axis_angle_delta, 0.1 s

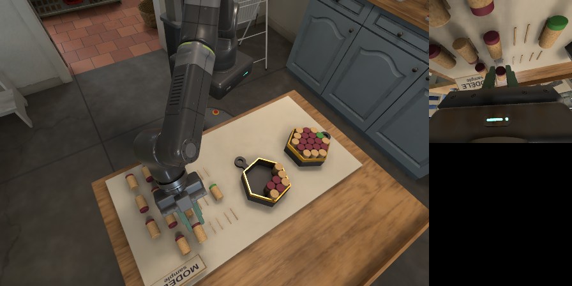R 452 -594 51, 56 -14 -82, 38 92 10, 22. Base. Camera 565 -695 632, -32 45 -83, 77 63 4

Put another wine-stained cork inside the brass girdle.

position: 0.6 3.8 2.3; rotation: 0.86 -0.22 -0.46 9.9; gripper: 0.0
base: 0.0 0.0 0.0
